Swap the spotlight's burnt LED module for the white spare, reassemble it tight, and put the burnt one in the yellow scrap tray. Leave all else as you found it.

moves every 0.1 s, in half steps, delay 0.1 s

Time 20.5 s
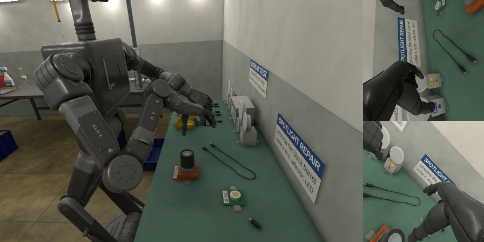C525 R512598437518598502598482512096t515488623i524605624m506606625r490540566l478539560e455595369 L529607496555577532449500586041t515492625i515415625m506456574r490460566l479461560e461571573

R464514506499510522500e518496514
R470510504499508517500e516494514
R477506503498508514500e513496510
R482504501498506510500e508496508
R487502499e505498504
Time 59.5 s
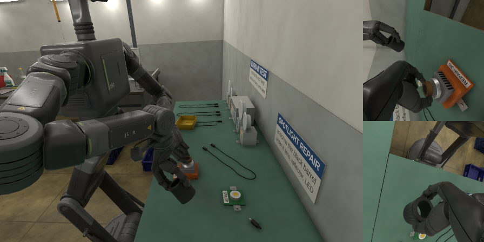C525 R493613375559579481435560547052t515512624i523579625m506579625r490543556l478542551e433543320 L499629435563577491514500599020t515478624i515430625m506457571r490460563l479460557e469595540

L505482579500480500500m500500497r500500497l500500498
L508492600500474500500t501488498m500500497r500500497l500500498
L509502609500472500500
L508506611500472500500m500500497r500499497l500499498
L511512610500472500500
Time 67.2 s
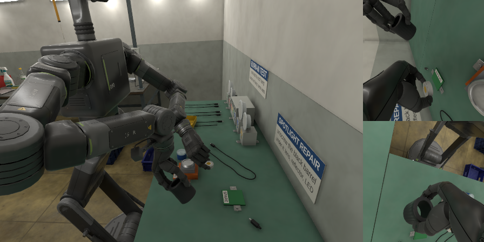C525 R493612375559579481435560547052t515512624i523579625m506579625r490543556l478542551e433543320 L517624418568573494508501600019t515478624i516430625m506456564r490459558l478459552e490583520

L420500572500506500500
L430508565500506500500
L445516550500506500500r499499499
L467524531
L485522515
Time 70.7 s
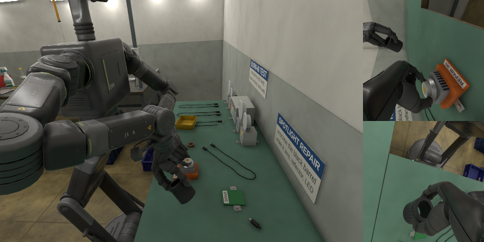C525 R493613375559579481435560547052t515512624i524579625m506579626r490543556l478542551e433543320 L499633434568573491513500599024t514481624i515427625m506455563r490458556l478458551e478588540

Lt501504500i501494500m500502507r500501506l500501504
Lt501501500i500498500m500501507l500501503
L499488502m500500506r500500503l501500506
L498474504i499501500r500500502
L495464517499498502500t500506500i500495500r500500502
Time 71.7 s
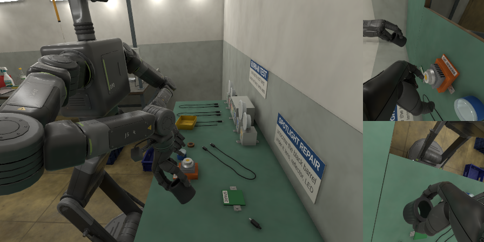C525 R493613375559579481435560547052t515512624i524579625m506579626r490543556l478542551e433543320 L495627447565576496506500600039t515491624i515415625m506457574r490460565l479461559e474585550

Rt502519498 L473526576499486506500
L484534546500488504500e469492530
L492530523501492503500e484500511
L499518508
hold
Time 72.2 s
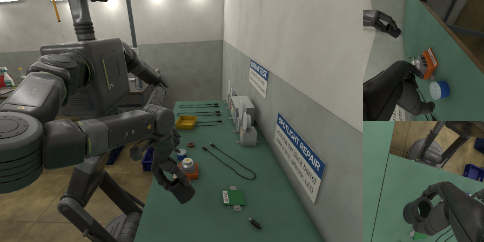C525 R492612375559579481435560547052t515512625i524579625m506579626r490543556l478542551e433543320 L490634463562578503495501600040t515491624i515415625m506457574r490460566l479461559e464582563

hold
hold
L504510502
L508524501
L510536502
L512540503t500497500i500503500
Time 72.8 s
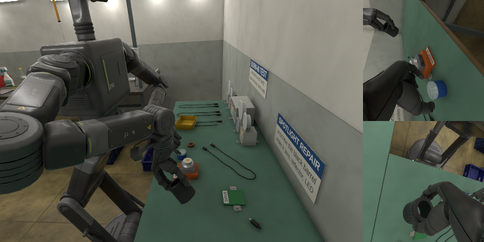C525 R493612375559579481435560547052t515512625i524579625m506579626r490543556l478542551e433543320 L490637463562579503495500600040t515491624i515415625m506457574r490460566l479461559e463583562

L510534502t500494500i500505500
L508524501
L504512502t500496500i500505500
Lt500497500i500505500
Lt500497500i500505500
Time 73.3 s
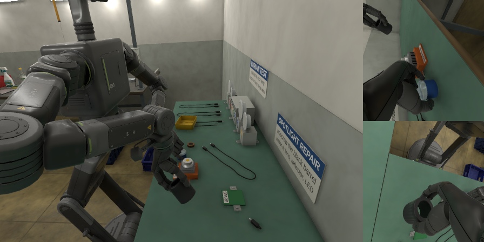C525 R493612375559579481435560547052t515512625i524579625m506579626r490543556l478542551e433543320 L493644463562578503495500600032t515485624i515420625m506457574r490460566l479461559e462585561

Lt500497500i500505500
Lt500496500i500505500
Lt500496500i500505500
Lt500498500i500503500
Lt501494499i501507499m500500499r500500499l500500499
Lt501490498i501511497m500500497r500500497l500500497
L500490500t501489498
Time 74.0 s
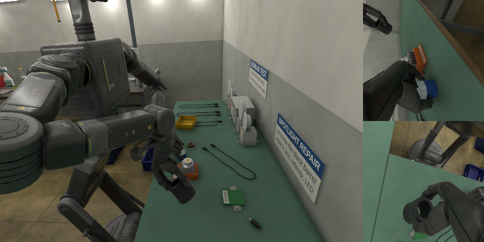C525 R493612375559579481435560547052t515512625i524579625m506579626r490543556l478542551e433543320 L493644463562579503495500600026t515482624i515426626m506457573r490460565l479461559e462585561

L500474500t500487498i501512498m500500497r500500497
L502448496500502500500m500500497r500500497l501499498
L504424491500506500500m500500497l501499498
L509412474500512500500t501488498m500500497r500500497l500499498e550470491
L513414451500514500500e567478468
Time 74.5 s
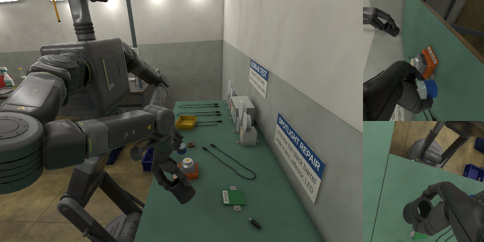C525 R493612375559579481435560547052t515512625i524579625m506579626r490543556l478542551e433543320 L493633462562579501498500600025t515482624i515427625m507457568r490460561l479460555e465582562

L519430427500514500500m500500497r500499497l500500498
L523450408500514500500
L522472405500514500500m500500497r500499498l500499498
L520490415500512500500
L514508438499508502500
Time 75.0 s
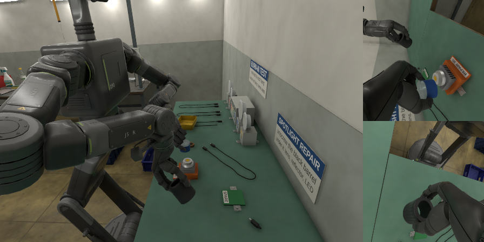C525 R493613375559579481435560547052t515512625i524579625m506579626r490543556l478542551e433543320 L497620443562578494509500600025t515482624i515427625m507457565r490459558l479459553e481581547

L508522466499506502500m500499499r500499499l500500499
L503522488
L500512500498502499500
Lm500499499r499499499
hold
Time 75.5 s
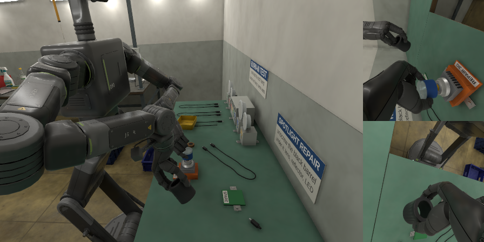C525 R493612375559579481435560547052t515512625i524579625m506579626r490543556l478542551e433543320 L499624434561579491514500599025t515482624i515427625m507456563r490458556l478459551e484583539

hold
L498508504
L497516503
L498520504
L499516502
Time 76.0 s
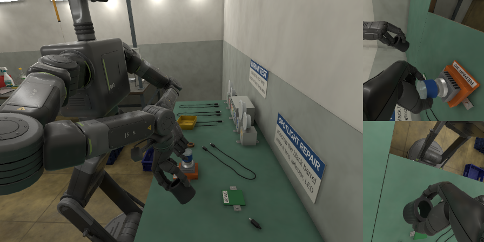C525 R493613375559579481435560547052t515512625i524579625m506579626r490543556l478542551e433543320 L499626434561579491514500599026t515482624i515427625m507455562r490458556l478459551e483583540

L499512502
L499508502
L499504502
Lt500491499i501509498
Lt500497500i500503500
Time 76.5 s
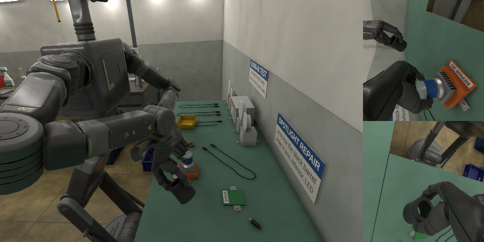C525 R493613375559579481435560547052t515512625i524579625m506579626r490543556l478542551e433543320 L499628434561579491514500599026t515482624i515427625m507455562r490458556l478459551e482585540

Lt500501500i500499500
hold
Lt500502500i500498500
Lt500502500i500498500
Lt501506500i501493500m500501502r500501501l500501501
Lt501506500i501492500m500501506r501503503l501502503
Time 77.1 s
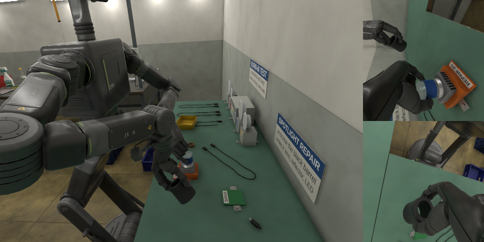C525 R493613375559579481435560547052t515512625i524579625m506579626r490543556l478542551e433543320 L499629434561579491514500599029t514484624i514425626m507455562r490458556l478459551e482585540

Lt500504500i500494500r500502506l501502505
Lt500501500m500500506r500501505
R501490507501502503500 L498490504m500500506
R503476517503502508500 L498472504r500500502l500500502
R506466540506502516500 L501458507m500500504r500500502e519478502
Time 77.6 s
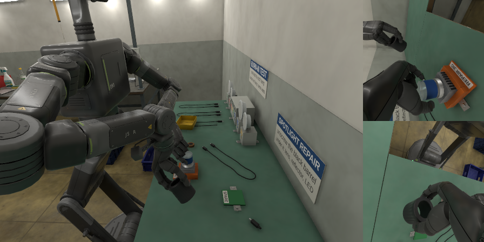C525 R493612375558580481435559548052t515512625i524579625m506579626r490543556l478542551e433543320 L499627434561579491514500599037t515489624i515417626m507456571r490460562l478461556e482585540

R509466568509502524500 L502450516500496500500r500500502l500500502
R515474590510502531500 L503458538500490500500t500499500i500501500r500500503l501500503
R519482607511502535500 L503472567500482500500t501494500i501505500m500500499r500500502l501500501
R520488614511504535500 L505488592500476500500t500498500i500502500m500501500r500500502l501500501
R517492615512504536500 L504498605500474500500t500497500i500503500
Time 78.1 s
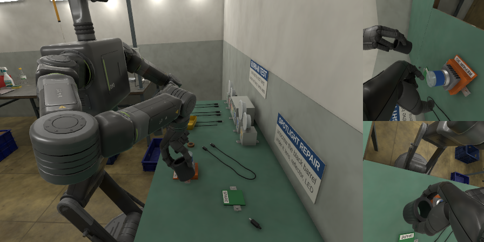C525 R495606392539591487425540553052t515512625i524579625m506579626r490543556l478542551e452546328 L500619442561579495507500600035t515488624i515418626m507456574r490460565l479461559e483580545

R515494614512504536500e590522579 L504506609500472500500t500501500i500499500m500500501
R516498612512504536500e581522584 L504512609501472498500
R518500608512504532500e571524586 L504520609501470498500t500501500i500499500
R514506602511504529500e559528585 L503528606502470501500
R511512584507502518500t501521497i499489499m500491498 L504542596502472501500
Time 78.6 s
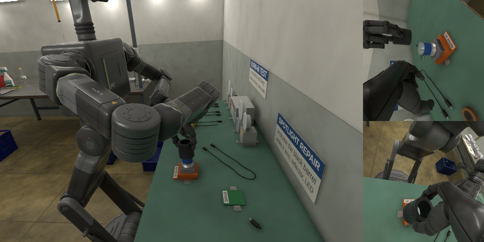C525 R499606421509600496419509558052t515512625i524579625m506579626r490543556l478542551e475552349 L501621469561579510483501599033t515486624i515420626m507456575r490460566l479461559e468575566

R505522557505500509500 L503556578500474500500
R500522529502500501500 L500562555500478500500e467502516
R499512508 L499554528501482498500e483514499
Rt501520498 L499538508501488498500
L498518499
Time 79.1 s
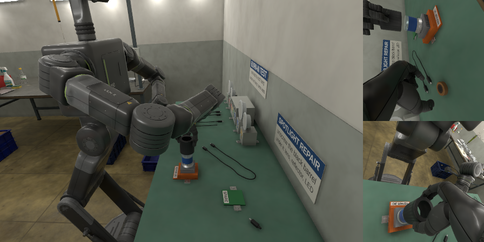C525 R501610435500600499419500559052t515512625i524579625m506579626r490543556l478542551e481557360 L502635488557579523462500592034t515487624i515420626m507456575r490460566l479461559e458573574

hold
Rt501519498i499490499m500492498
hold
L498498499
Rt501521497i499489499m500491498
R497498497 L499498497
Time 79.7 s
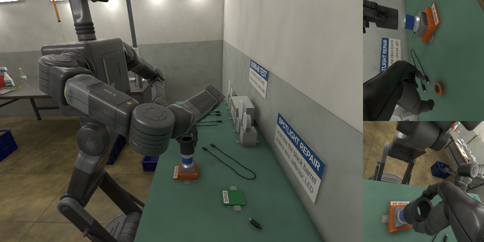C525 R501610434500600500419500559052t515512625i524579625m506579626r490543556l478542551e481557360 L502637488557579524460501592034t515487624i515420626m507456575r490460566l479461559e457574573

L497498497
R497498497
Rt501519497i499490498m500492498
hold
Rt501518498
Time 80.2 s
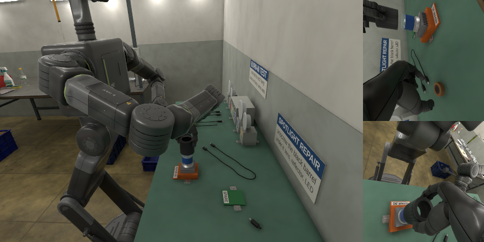C525 R501610434500600500419500559052t515512625i524579626m506579626r490543556l478542551e481557359 L502637488557579524461500592034t515487624i515420626m507456575r490460566l479461559e457574573

Rt501519497
R498508499t501521497m500491498
R498520499i499489499
R498532499
R498538499
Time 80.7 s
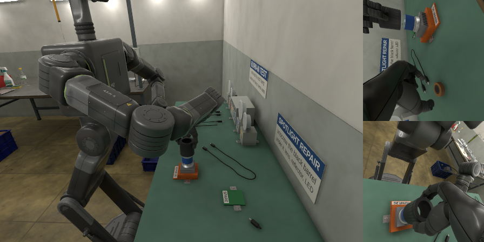C525 R501613434500600500419500559052t515512624i524579625m507579626r490543556l478542551e480558360 L502637488557579524461500592034t515487624i515420626m507456575r490460566l479461559e457574573

R499542497
R499542497t502519498i499490499m500492498
R498536499
R498528499
R498520499
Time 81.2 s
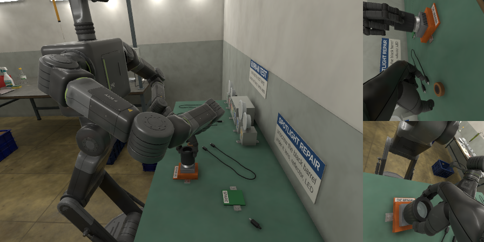C525 R501623434500600500419500559052t515512625i524579625m507579626r490543556l478542551e479563361 L502637488557579524461500592034t515487624i515420626m507456575r490460566l479461559e457574573

R498514499
R498510499t501521497
Rt501522496i498489498m500491498
hold
hold
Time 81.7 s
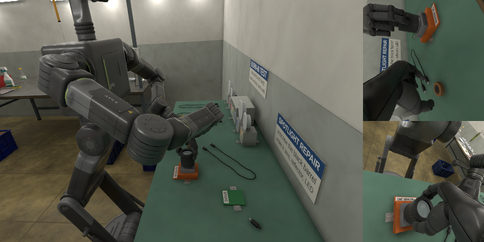C525 R500626434500600500419500559052t515512624i524580625m507579625r490543556l478542551e479565362 L502637488557579524461501592034t515487624i515420626m507456575r490460566l479461559e457574573

R500500496500544500500t502520497e478498462
R500500496500590500500
R500498496501614498500
R500498496501616498500
R500500496500610500500
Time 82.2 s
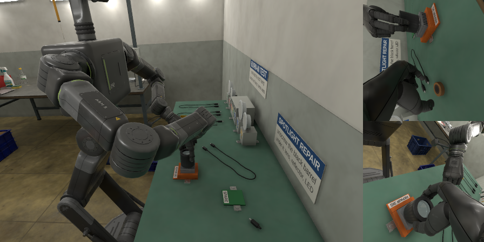C525 R501626434500600499465501594052t515513624i523580625m507580625r490543556l478542551e471565352 L502637488557579524461500592034t515487624i515420626m507456575r490460566l479461559e457575573

R497500497502604501500e438524457
R496500498502604501500e422566479
R498500499501608498500e407604507
R499500497498612499500e415608530
R499498497500616500500
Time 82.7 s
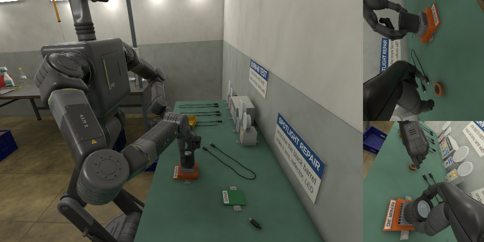C525 R501626434500600500553500585052t515513624i523580625m507580625r490543556l478542551e454577344 L502636488557579524461500592034t515487624i515420626m507456575r490460566l479461559e457574573

R498500499501618498500
R498500499499618497500
R500498500498618499500
R500498500500616500500e493566619
R500498500500590500500
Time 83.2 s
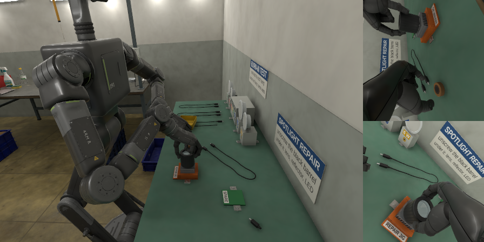C525 R500626434500600500600500500052t515512624i523580625m507579625r490543556l478542551e442598362 L502636488557579524461500592034t515487624i515420626m507456575r490460566l479461559e457574573

R500498500498546499500
hold
hold
hold
hold
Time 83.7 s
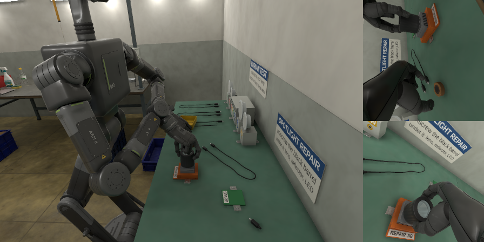C525 R500626434500600500596500471052t515512624i523580625m507579625r490543556l478542551e442604375 L502636488557579524461501592034t515487624i515420626m507456575r490460566l479461559e457575573

hold
R503498499
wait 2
Ri499489499
R503500499t501510499i500495499m500496499
Rt500499500i500501500m500501500
hold
R500498500502494501500t500499500i500502500m500502500
R501500498502454501500t501499500i500503500m500503500
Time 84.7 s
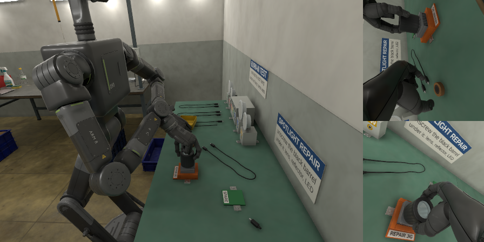C525 R501626434500600500596500471056t514510624i523580625m507580625r490543556l478542551e442604375 L502636488557579524461501592034t515487624i515420626m507456575r490460566l479461559e457575573

R501500498500410500500t501498500i500504500m500504500e507454400
R500500496500386500500t501497500i500504500m500505500r500499502l500499501
R498498495502380501500t500498500r500498506l501498505
R499498497502380501500t500499500r500498504l500498504
R499498497502380501500t500501500r500497504l501498506
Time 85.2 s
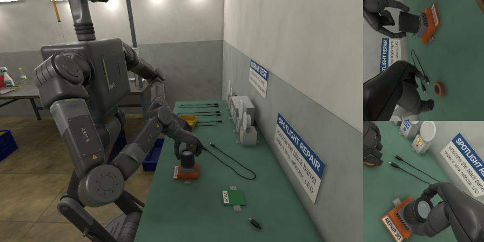C525 R501627434499600499591501541064t515507624i523585625m507585625r490542558l478541552e445593355 L502636488557579524461501592034t515487624i515420626m507456575r490460566l479461559e457575573

R500498500502384501500r500498504e560408452
R500496500504388502500l501499504e581396470
R501498498504394502500e588398493
R504498495502396501500r500501502l500500501
R503496497502392501500
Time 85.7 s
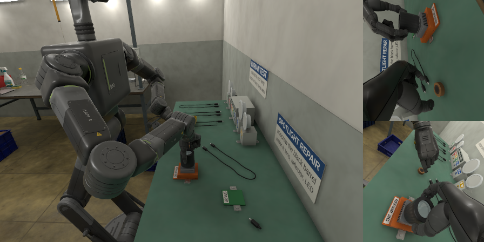C525 R500627434500600499516501599064t515507624i523585625m507586625r490539564l479539559e461569344 L502637488557579524461500592034t515487624i515420626m507456575r490460566l479461559e457575573

R497498501501386503500
R497498501502380501500e567490580
R498498499500378500500r500500501
R500496500500380500500
R498498499499380502500
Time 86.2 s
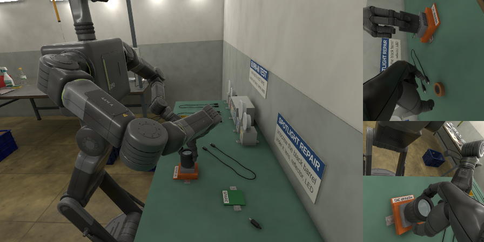C525 R501626434500600500426500567064t515507624i523586625m507586625r490540566l479539559e477565360 L502636488557579524461500592034t515487624i515420626m507456575r490460566l479461559e457574573

R498498499497380501500e548478594
R499498497498378499500
R499498497498378499500e536462577
R499498497498380499500e532452567
R499498497498404499500t500506500i500494500m500495500
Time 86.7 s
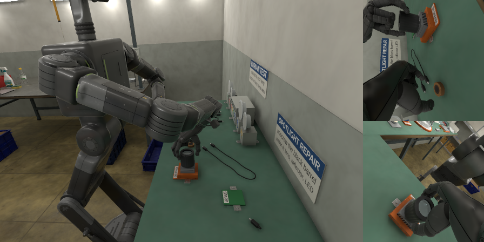C525 R501626434500600501402500480064t515507624i523586625m507586625r490540566l479539559e488559381 L502637488557579524461500592034t515487624i515420626m507456575r490460566l479461559e457575573

R499498497498448499500 L499498497
R499498497500484500500m500495500
Ri500498500m500499500
R501498498500526500500t500513499i500493500m500494499r500501498l500501499
R500500500500572500500t501525496i499488499m499488498r500500497l501500497e491512472
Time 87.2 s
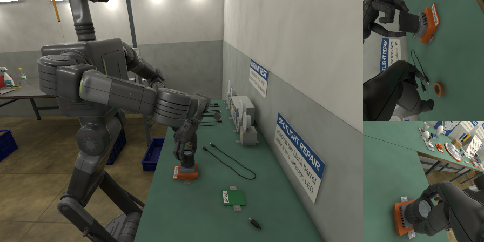C525 R501626434500600500427500432055t515512624i524582625m507583625r490540566l479539559e491555387 L502637488557579524461500592034t515487624i515420626m507456575r490460566l479461559e457575573

R499500497500606500500t503531493i499484498m499484496l501501497
R499500497500618500500t503526494i498485498m499486496r500500497
R499500497500620500500t503524495i498484498m500485497r500500497l501500498e469520421
R498498499501618498500t502520497i498487499m500488498r500500497l500500498
R500498500501618498500t501517498i499489499m500489499r500500497l500500498
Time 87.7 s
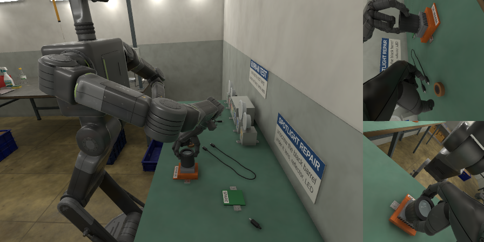C525 R501626434500600499400500508052t516515624i524581625m506582625r490540562l479540556e487559374 L502637488557579524461500592034t515487624i515420626m507456575r490460566l479461559e457575573

R500500500501620498500t500514498i499490499m500491499r500500497l500500498e446512404
R501500498501620498500t500510499i499492499m500493499l500501498
R501500498501620498500t499509499i499493500m500494499r500501497l500501498
R503500499501614498500t499508499i499494500e444494425
R503502499501606498500t499510499i499493500l500501499
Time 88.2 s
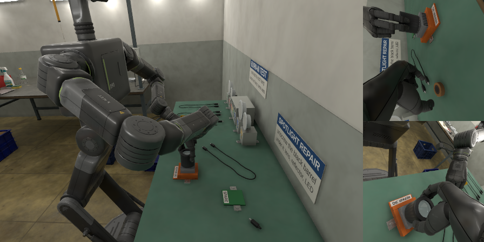C525 R501626434499600499448501585053t516514624i524581625m506582625r490540559l479540553e473562352 L502636488557579524461501592034t515487624i515420626m507456575r490460566l479461559e457574573

R501502498501596498500t499513498i498492499m500493498r499501499l500501499e449516458
R500502500501592498500t500514498i498491499m500492498e435558474
R500502500499594497500t500515498r499502499e422592494
R501502498499598497500m500493499e422604514
R503500497499606497500t500516498
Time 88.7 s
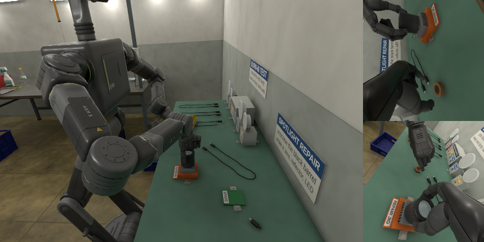C525 R500626434499600500533500594053t516513624i524580625m506581625r490542556l478542551e458571342 L502637488557579524461500592034t515487624i515420626m507456575r490460566l479461559e457575573

R503500497499614497500
R503500497499618497500
R503500497499620497500
R503500497496622498500
R503500497496606498500
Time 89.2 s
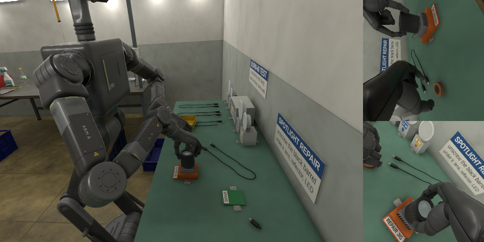C525 R500626434499600502598500519053t516513624i524580625m506581625r490543556l478542551e447593357 L502636488557579524461501592034t515487624i515420626m507456575r490460566l479461559e457575573

R502498496496562498500
R502498496498522499500
hold
Rt500515498i499493499
Rt500513499i499494500m500495500
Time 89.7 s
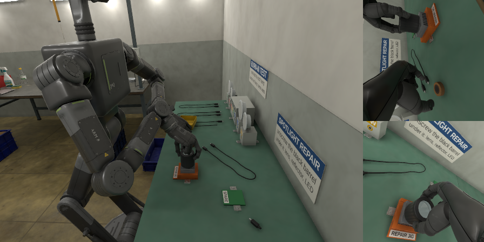C525 R501626434500600501595500470053t515513624i524580625m506581625r490543556l478542551e446602372 L502636488557579524461501592034t515487624i515420626m507456575r490460566l479461559e457575573

Rt500505500i500498500m500498500
Rt500499500i500501500m500501500
hold
R501500498498496499500t500499500i500502500m500502500
R501500498500462500500t500499500i500503500m500503500e506478457
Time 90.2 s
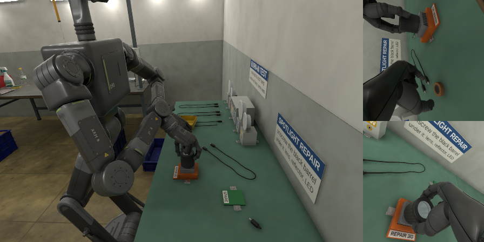C525 R501626434500600501595500470056t516510624i524581625m506581625r490543556l478542551e446602372 L502636488557579524461501592034t515487624i515420626m507456575r490460566l479461559e457575573

R501500498500418500500t500497500i500505500m500504500
R500500496500388500500
R499498497500380500500t499498500i500502500e515416393
R498496499502380501500i500501500r500499502l500499501
R498498499501384503500t499500500r500500504l501498503
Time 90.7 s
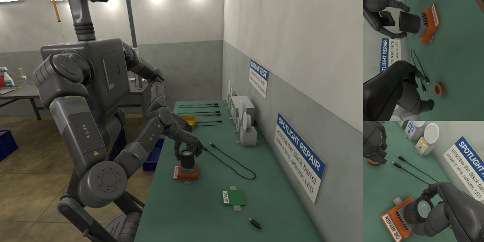C525 R501627434500600499593500537063t516507624i524585625m506585625r490543556l478542551e448590353 L502636487557579524461501592034t515487624i515420626m507456575r490460566l479461559e457575573

R498498499502390501500t500501500r500499503l501498506e548414456
R500496500504396502500r500499506l500500504
R503496499504402502500r500499504l500500502
R502496501504404502500r500500503l500500502
R500496500502404501500r500500502
